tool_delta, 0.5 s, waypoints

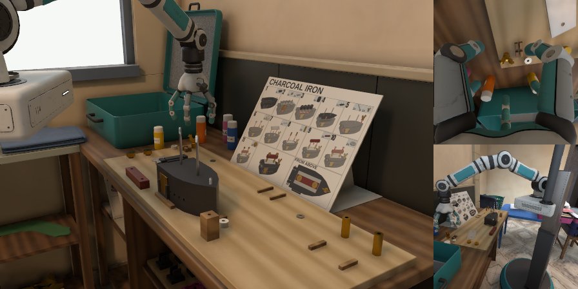R -79 299 1329, -1 100 5, -84 -4 54, 114, tips 0 -69 146, 60 -20 147, 37 51 146, -37 52 147, -60 -20 147. Base. Camera 428, 0 29 96, 100 1 0

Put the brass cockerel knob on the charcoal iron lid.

R502500515496498500462t500516500i479506500m487483500r513482500l521507500 B500500500
